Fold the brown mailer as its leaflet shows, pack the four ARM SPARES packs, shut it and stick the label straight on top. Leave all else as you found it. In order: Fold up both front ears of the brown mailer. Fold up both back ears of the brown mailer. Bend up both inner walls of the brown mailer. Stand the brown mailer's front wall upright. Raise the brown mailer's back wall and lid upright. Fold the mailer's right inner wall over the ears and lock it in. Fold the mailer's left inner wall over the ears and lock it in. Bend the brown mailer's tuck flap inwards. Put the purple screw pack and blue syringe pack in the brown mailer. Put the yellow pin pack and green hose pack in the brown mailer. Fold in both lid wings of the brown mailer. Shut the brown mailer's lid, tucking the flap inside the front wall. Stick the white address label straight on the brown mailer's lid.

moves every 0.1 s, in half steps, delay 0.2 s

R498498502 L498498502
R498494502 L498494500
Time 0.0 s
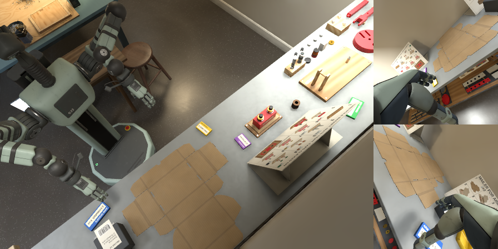C562 R361759316500600501581501441080t513490603i518589604m503590605r489590602e284669336 L410739412499600501419499559081t513510603i518411604m503411605r489410602e392676490

R498482500e502484500 L498482500e502482498
R498464500e504466498 L498464502e502466498
R498450500e502454500 L498450502e500454500
R498446502e498454502 L498446502e498454500
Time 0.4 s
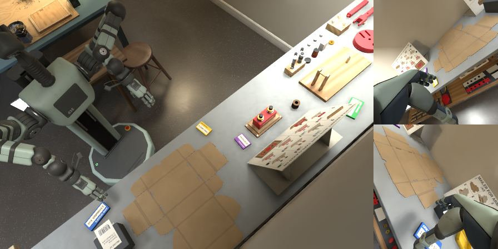C562 R361756316500600501581501441080t513490603i518589604m503590605r489590602e284668336 L410737412499600501419499559081t513510603i518411604m503411605r489410602e392675490

R498448502e500456502 L498448500e498456498
R498456502e502458500 L498456500e502458498
R498458502e504458500 L498458500e502458498
R498458500e504458498 L498458502e502458498
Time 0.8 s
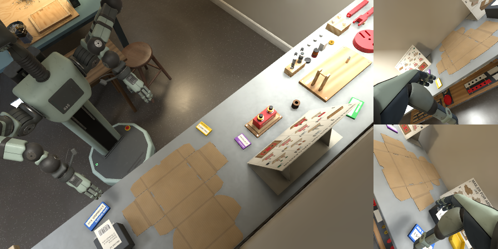C562 R361746316500600501581500441080t513490603i518589604m503590605r489590602e283658337 L410726412499600501419499559081t513510603i518411604m503411605r489410602e392665490

R498460500e506460495 L498462502e504458498
R498474502e509468493 L496474502e506466497
hold
hold
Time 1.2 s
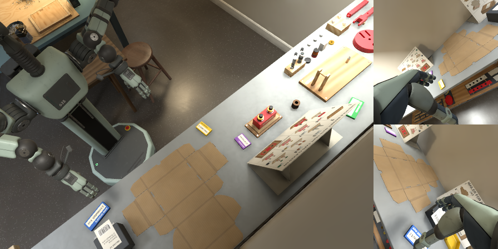C562 R361738316500600501581501441080t513490603i518589604m503590605r489590602e283649336 L410718412499600501419499559081t513510603i518411604m503411605r489410602e392656490

hold
hold
hold
B501501499
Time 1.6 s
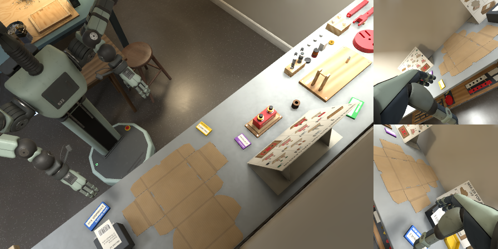C562 R361737316500600501581501441080t513490603i518589604m503590605r489590602e284647336 L410718412499600501419499559081t513510603i518411604m503411605r489410602e392654490

B504507494
B510515485
B516525476
B522533468
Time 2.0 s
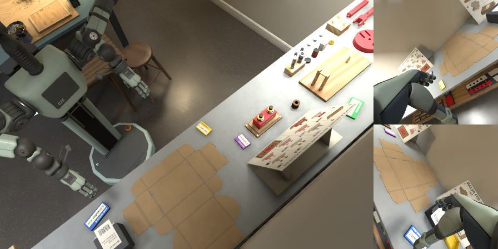C562 R361737316500600501580500440080t513490603i518589604m503590605r489590602e284647336 L411717411499600501420499559081t513510603i518411604m503411605r489410602e393654490

B528541461
B533547455
B536552450
B538555446
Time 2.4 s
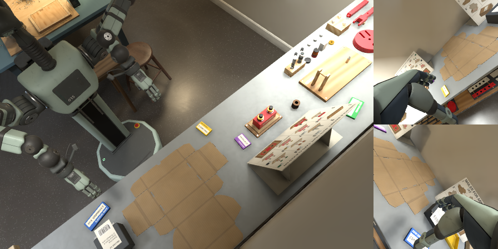C562 R366737316500600501574501433080t513490603i518589604m503590605r489590602e291647343 L425717406499600501426499567081t513510603i518411604m503411605r489410602e412655486

B540557444
B541558444
B540557445
B537554447
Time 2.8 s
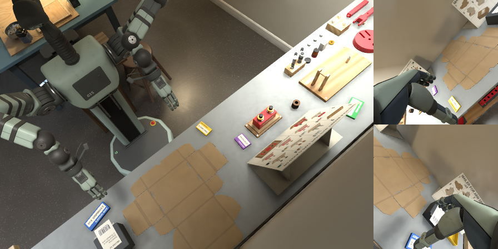C562 R373737315500600501563501422080t513490603i518589604m503590605r489590602e302647353 L446717395499600501437499578081t513510603i518411604m503411605r489410602e445654476

B534550451
B531545456
B526538463
B521531470
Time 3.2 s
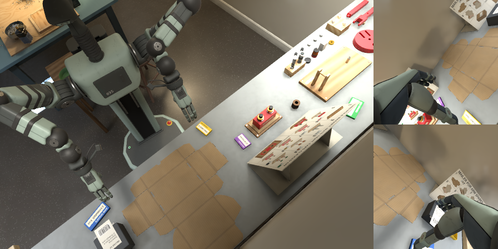C562 R381737313500600501550501414080t513490603i518589604m503590605r489590602e316647362 L464718381499600501449499586081t513510603i518411604m503411605r489410602e475654462

B515522479
B509513487
hold
hold
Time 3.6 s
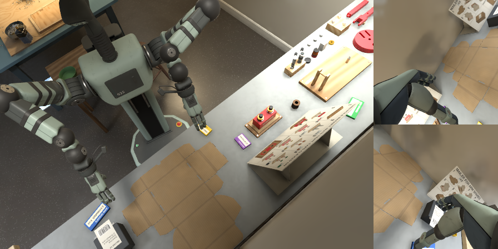C562 R384737311500600501543501410080t513490603i518589604m503590605r489590602e324647366 L473718373499600501456499590081t513510603i518411604m503411605r489410602e492654451

hold
hold
hold
hold
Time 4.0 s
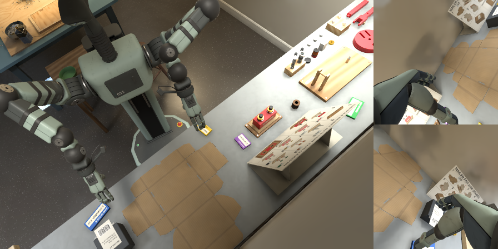C562 R383737312500600501543500410080t513490603i518589604m503590605r489590602e325647366 L472717373500600501457499590081t513510603i518411604m503411605r489410602e494654450

hold
hold
hold
hold
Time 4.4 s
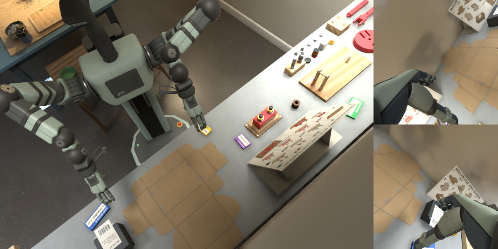C562 R384737311500600501543501410080t513490603i518589604m503590605r489590602e325647366 L473718372499600501457499590081t513510603i518411604m503411605r489410602e494654450

Li499500500m500511500r500504501
Li497500500m500533492r500524499
Li496500500m501547473r501550481
Li496500500m502538461r502549460
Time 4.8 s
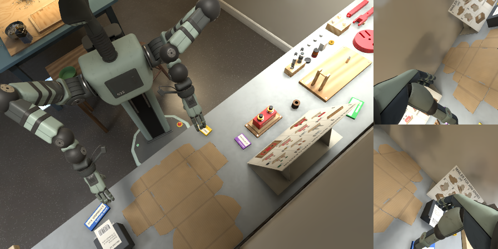C562 R383737311500600501543501410080t513490603i518589604m503590605r489590602e325647366 L472717372500600501457499590081t513510603i517411604m503418605r489413603e494654450

Lm502519467r502528457
Lm501505483
hold
Lm500500498r500500497
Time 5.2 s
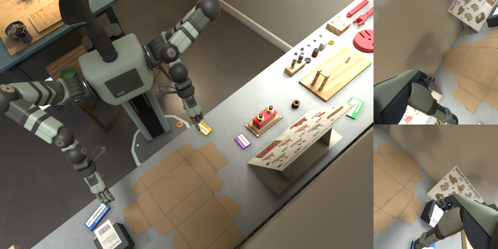C562 R383737311500600501543501410080t513490603i518589604m503590605r489590602e325647366 L472717372500600501457499590061t513510603i513412604m505463566r491466562e494654450

hold
Ri499500500m500489500r500496501
Ri497500500m500467492r500476499
Ri496500500m501453473r501450481
Ri496500500m502461461r502451459
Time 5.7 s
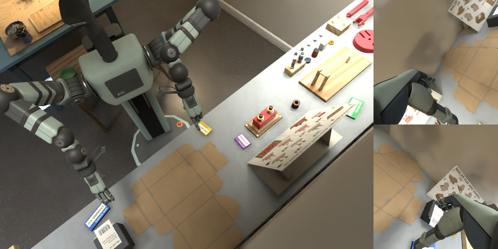C562 R383737311500600501543501410080t513490603i518589604m503587605r489589602e325647366 L472717372500600501457499590060t513511603i513412604m505463562r491466556e494654450

Rm502481467r503472456
hold
Rr500499492
Rm500500498r500500497
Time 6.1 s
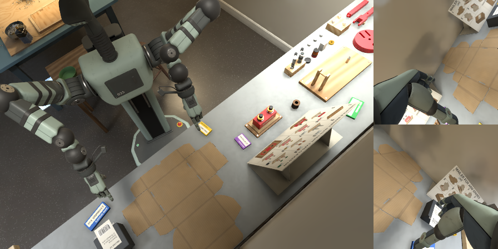C562 R383737311500600501543501410061t513490603i513589604m505537568r491534566e325647366 L472717372500600501457499590060t513511603i513412604m505463562r491466556e494654450

R502510504500488498500t500502501i500493502 L496516500498508500500t500498501i500503501
R509538507498458496500t500506501i500490498 L490556501496530500500t500494501i500506501
R515564511497432494500t500508500i500488493 L484594500494548501500t500492500i500509496
R517574508497422492500t500510496i500489488 L482608498492556501500t500490496i500510492
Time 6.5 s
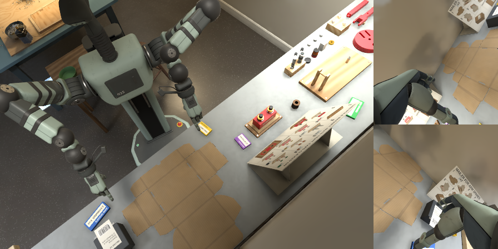C562 R384738312501600501546500411059t513490603i513587604m505537562r492533556e324648365 L472718372500600500459499591060t513510603i513413605m505463562r491466556e494655450

R517574508497420492500t500509494i500491489 L482610498492556501500t500491494i500508489
R517572510495420492500i500497494 L484610500492558501500i500506489
R517572512495420490500t501500495i500497497 L482610502492558501500t501500495i500503494
R517572512497420490500 L484608502490558501500t500502491i500503496
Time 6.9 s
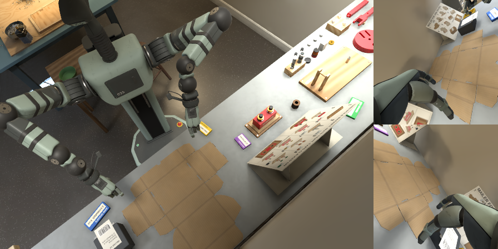C562 R387752313505600501584496445038t512503602i513570594m505537562r492533555e316661356 L468739371498600496495504600039t512497602i513427598m505463562r491466556e505671451

R517568512497420492500t499501489 L484604500490558501500t499499489e522578498
R515558509495420492500t499502493 L486594499490558501500t499498493e513564485
R513552507497428492500t500504494 L486584499492552501500t500496494i500501500e508546475
R509552509497450494500t500504496 L488574499494536501500t500496496
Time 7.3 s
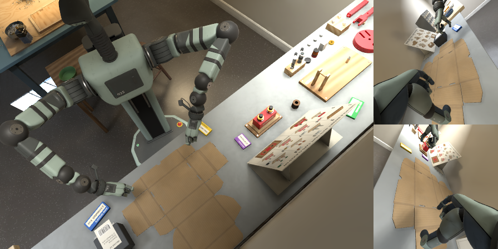C562 R391767315510599503599490499034t513505597i513568591m505537562r492533555e321674346 L464761371495600492535510593035t513494597i513432591m505463562r491466556e512688451

R507558509500472496500t500502499i500499500 L490570501496522500500t500497500i500504500r500500499
R505564506500488498500t500503501i501496500m500500499r500500499 L492570503t500501501i500501500
R502558504t500501499i500501500m500499500r500500501 L494562503t500499499i500499500
R500532502t500501499m500500501r500500501 L498536502
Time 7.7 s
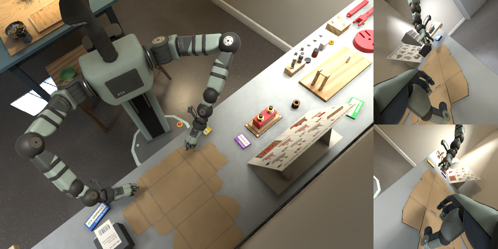C562 R393779317513599505592486537029t513510591i513567591m505537562r492533555e331684339 L462778370492599489559514579029t513490591i513433591m505463562r491466556e512697446

Ri499502500m500500501 Lt500499499
R498498502 L498498502
hold
hold
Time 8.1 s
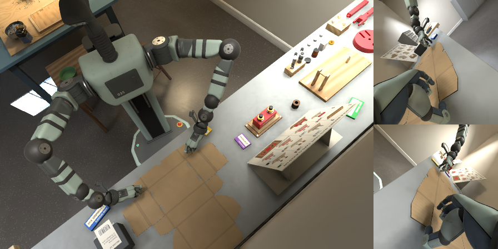C562 R394787317513599506591486538028t513511591i513568591m505537563r492533556e333690337 L462786370491599489560514579029t513489590i513432591m505463562r491466555e512700442

hold
L498498500
R498498502
L498496502
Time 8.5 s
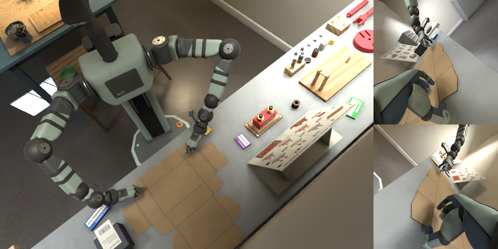C562 R394787317513599506591486538028t513511591i513568591m505537563r492533556e333690337 L462786370491599489560514579029t513489591i513432591m505463562r491466555e512700442

hold
hold
R500512504 L494512499
R501526508 L489522495
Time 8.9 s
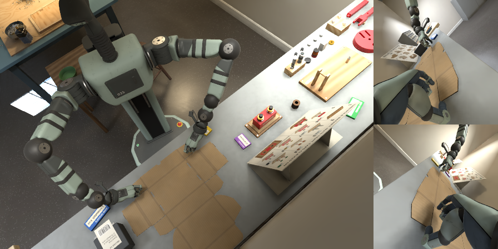C562 R394786317513599506591486538028t513511591i513568591m505537563r492533556e333690337 L462786370491599489560514579029t513489591i513432591m505463562r491466555e512700442

R505526510 L487524493
R509516509 L487516491
R513506513 L485506491
R514502515 L485500491
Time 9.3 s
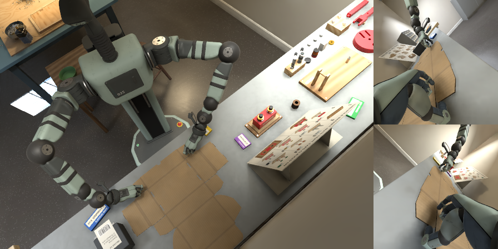C562 R394790318513599506591486538028t513511591i513568591m505537563r492533556e334693337 L460789369491599489560514579029t513489591i513432591m505463562r491466555e511702439

L489498495
R505500508
Lt502498499
Lt502497499
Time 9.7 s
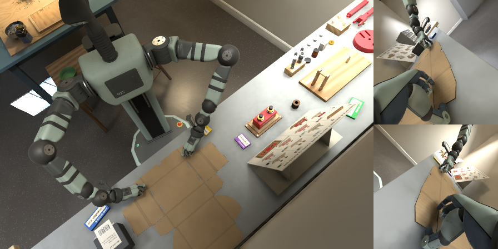C562 R396791319513599505591486538030t512509591i513568591m505537563r492533556e336693336 L458790368492599489560514579031t512491591i513432591m505463562r491466555e511703436

R505500508t502503499 L494498499
R507492509 L490492497t502496499
R510484515 L487482495
R509480533500506500500t502504498 L496478498498508500500t502495498
R509482553500514500500t503506497e481478506 L507480505498514500500
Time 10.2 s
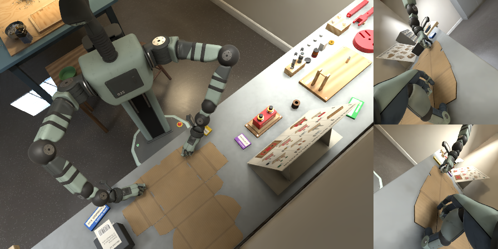C562 R396791319512599505592487538031t512508592i513568591m505537563r492533556e336693337 L458790368492599490560513579031t512491592i513432591m505463562r491466555e511702436

R509486565502518498500e473478509 L515484509498516502500t503493497
R511486567502516498500t504507496 L513484509498518502500
R511488565502516498500t504508496 L513484507498518502500t503492496
R514486561502516498500 L509484505500518502500
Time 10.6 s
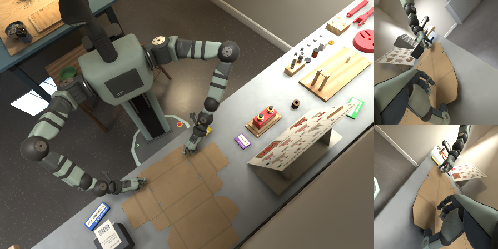C562 R396788328512599503595487529032t511508592i513568591m505537563r492533556e332688338 L461787369491599490567513573032t512492592i513432591m505463562r491466555e511700438

R519480546502512496500t504509495 L496480500t503492495
R523470530 L481470494t504492495e498496496
R530466521 L469468489
R535470525t504509495 L465470488
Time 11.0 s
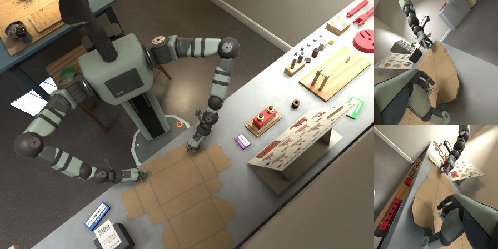C562 R397785336512599502597488520031t512509592i513568591m505537563r492533556e329683340 L464783371491599492574512566030t512490591i513432591m505463562r491466555e511697440

R539476526 L460478486496502504500
R541486526504500496500 L462486486497500506500
R538492522503504492500t503499499 L466490485497496506500t502502499
R536492522503508490500 L464490486495492509500t501504500
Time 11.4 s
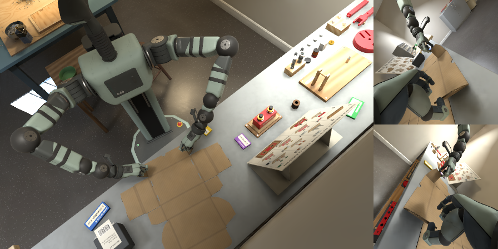C562 R403776339514599502597486521020t513519587i513568591m505537563r492533556e330678341 L458776368490599490574514565022t514482588i513432591m505463562r491466555e511694439

R534492521503512488500t502493501 L462490484491488509500t500506501
R536494520503516486500t501492502 L460492482489484511500t500507501
R536500520503520486500t500492501 L460500482491480509500t500507501
R536510518501522488500t500492501 L462510482493478507500t499506500
